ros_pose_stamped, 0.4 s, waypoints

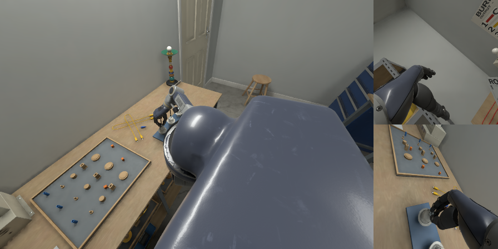R 413 -578 106, -1 0 -100, 81 58 0, 2, tips 15 38 124, 24 56 125, 6 53 125, -10 40 66, -21 39 59. L 398 457 393, 34 71 -62, -45 -46 -77, 96, tips 15 12 123, 21 -106 124, 4 -106 125, -13 -107 122, -28 -104 102. Base. Head -70 46. Camera 60 -77 721, 23 -65 -72, -94 -34 0
right_pose: {position: {x: 0.4131, y: -0.5784, z: 0.1057}, orientation: {x: -0.458, y: -0.889, z: 0.001, w: 0.004}}
right_gripper: {position: 0.0022}
right_thumb: {thumb_x: 0.0151, thumb_y: 0.0376, thumb_z: 0.1240}
right_index: {index_x: 0.0237, index_y: 0.0564, index_z: 0.1252}
right_middle: {middle_x: 0.0064, middle_y: 0.0531, middle_z: 0.1247}
right_ring: {ring_x: -0.0096, ring_y: 0.0400, ring_z: 0.0658}
right_little: {little_x: -0.0211, little_y: 0.0394, little_z: 0.0594}
left_pose: {position: {x: 0.3981, y: 0.4569, z: 0.3926}, orientation: {x: -0.852, y: 0.292, z: -0.049, w: 0.433}}
left_gripper: {position: 0.0960}
left_thumb: {thumb_x: 0.0150, thumb_y: 0.0120, thumb_z: 0.1231}
left_index: {index_x: 0.0211, index_y: -0.1057, index_z: 0.1242}
left_middle: {middle_x: 0.0040, middle_y: -0.1062, middle_z: 0.1253}
left_ring: {ring_x: -0.0125, ring_y: -0.1069, ring_z: 0.1215}
left_little: {little_x: -0.0281, little_y: -0.1044, little_z: 0.1022}
base: {forward: 0.0000, left: 0.0000, turn_left: 0.000}
head: {pan: -1.223, tilt: 0.805}

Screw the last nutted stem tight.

right_pose: {position: {x: 0.4131, y: -0.5762, z: 0.1050}, orientation: {x: -0.787, y: -0.617, z: 0.004, w: 0.004}}
right_gripper: {position: 0.0000}
right_thumb: {thumb_x: 0.0163, thumb_y: 0.0448, thumb_z: 0.1214}
right_index: {index_x: 0.0226, index_y: 0.0529, index_z: 0.1239}
right_middle: {middle_x: 0.0055, middle_y: 0.0508, middle_z: 0.1232}
right_ring: {ring_x: -0.0096, ring_y: 0.0400, ring_z: 0.0606}
right_little: {little_x: -0.0202, little_y: 0.0405, little_z: 0.0552}
left_pose: {position: {x: 0.3978, y: 0.4575, z: 0.3924}, orientation: {x: -0.852, y: 0.296, z: -0.049, w: 0.429}}
base: {forward: 0.0000, left: 0.0000, turn_left: -0.001}
